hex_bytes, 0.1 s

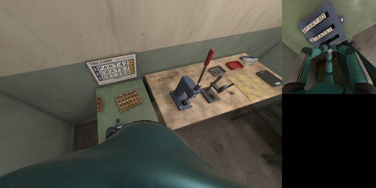R -170 763 108, 7 100 2, 72 -4 -70, 11, tips 0 -13 152, 12 7 152, -12 7 152. Base. Camera 858, 0 84 54, 100 0 0

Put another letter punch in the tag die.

7F9803800800800800FFF800800800800800800800800800800800800
